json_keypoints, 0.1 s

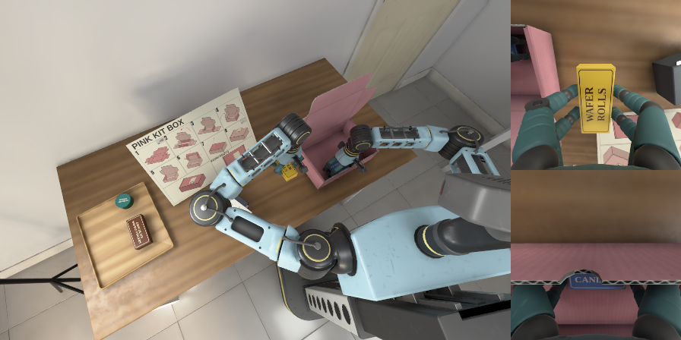R 405 -46 20, 0 0 -100, -34 94 0, 96, tips 19 -54 131, 19 58 131, -19 58 131, -19 -53 131. L 384 214 161, 0 0 -100, -34 94 0, 38, tips 19 27 131, 19 -28 131, -19 -27 131, -19 27 131. Base. Camera 52 385 898, 41 -8 -91, -17 -99 1
{"right": {"points": [405.2, -45.7, 140.4, 424.8, -100.4, 20.5, 385.1, 8.6, 20.3], "thumb": [18.5, -54.2, 131.1], "index": [18.6, 58.0, 131.2], "middle": [-18.6, 57.9, 131.4], "ring": [-18.6, -52.9, 131.4]}, "left": {"points": [384.1, 213.5, 280.5, 374.6, 241.0, 160.5, 394.4, 186.3, 160.5], "thumb": [18.5, 26.7, 131.2], "index": [18.6, -27.7, 130.8], "middle": [-18.6, -27.5, 130.9], "ring": [-18.6, 27.0, 131.0]}, "base": [0.0, 0.0, 0.000]}

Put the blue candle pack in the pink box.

{"right": {"points": [405.2, -45.6, 140.4, 425.1, -101.1, 20.5, 384.8, 9.3, 20.4], "thumb": [18.5, -56.8, 131.1], "index": [18.6, 56.0, 131.2], "middle": [-18.6, 55.9, 131.4], "ring": [-18.6, -55.8, 131.3]}, "left": {"points": [384.1, 213.6, 280.6, 377.0, 234.2, 160.6, 392.0, 193.1, 160.6], "thumb": [18.5, 19.1, 129.4], "index": [18.6, -15.4, 128.1], "middle": [-18.6, -15.5, 128.3], "ring": [-18.6, 15.2, 128.3]}, "base": [0.0, -0.1, 0.000]}
